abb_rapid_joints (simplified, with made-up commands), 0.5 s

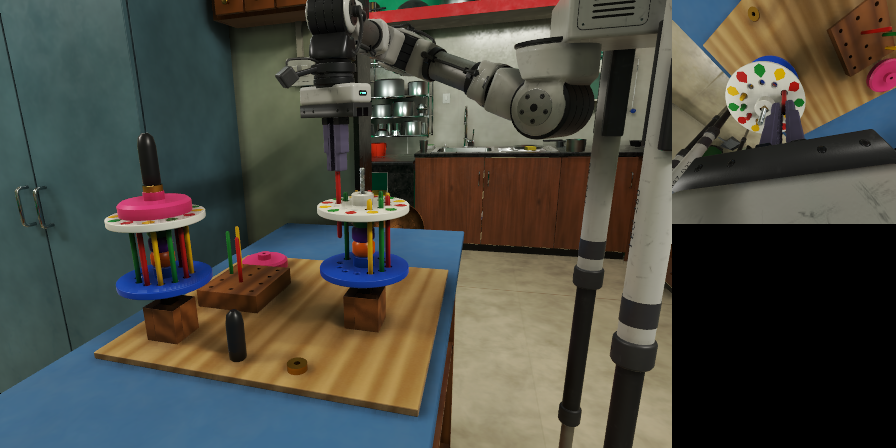R joints 36 110 -76 122 -66 90 21, 574 191 1091, 0 0 -100, 92 -39 0, 7. Torso joints 686. Base. Camera 351 862 1172, 31 -92 -25, -95 -31 -4
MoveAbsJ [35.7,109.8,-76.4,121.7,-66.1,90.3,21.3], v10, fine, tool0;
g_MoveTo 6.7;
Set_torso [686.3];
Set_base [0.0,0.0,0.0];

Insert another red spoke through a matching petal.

MoveAbsJ [35.4,106.9,-82.5,124.7,-72.0,86.0,22.8], v150, fine, tool0;
g_MoveTo 0.0;
